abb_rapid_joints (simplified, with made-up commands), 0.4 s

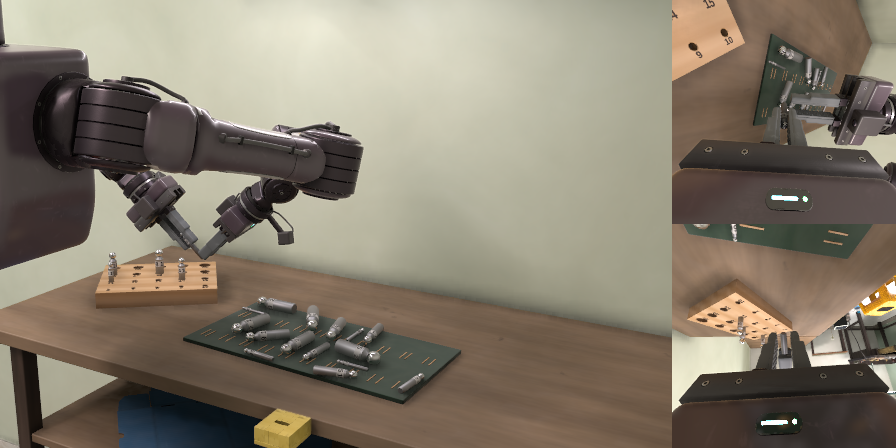R joints 75 34 -83 80 -61 24 36, 523 -23 143, -13 69 -71, -98 -19 -1, 17. L joints 86 48 -102 102 -35 15 -23, 516 22 158, 12 -70 -71, 13 -69 71, 8. Torso joints 809. Base. Camera -659 -928 586, 85 45 -25, 47 -88 2
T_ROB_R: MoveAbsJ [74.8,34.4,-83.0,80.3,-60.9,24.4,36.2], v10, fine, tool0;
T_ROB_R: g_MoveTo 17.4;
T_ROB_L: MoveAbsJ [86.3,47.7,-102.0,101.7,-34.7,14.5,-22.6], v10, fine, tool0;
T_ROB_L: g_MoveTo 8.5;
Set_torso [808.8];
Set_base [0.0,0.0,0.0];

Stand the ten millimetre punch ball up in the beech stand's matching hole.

T_ROB_R: MoveAbsJ [81.4,34.4,-89.8,74.7,-67.8,29.0,19.5], v150, fine, tool0;
T_ROB_L: MoveAbsJ [89.6,45.8,-102.5,99.2,-40.4,15.3,-22.5], v50, fine, tool0;
T_ROB_L: g_MoveTo 0.4;
Set_base [0.1,-0.1,0.0];
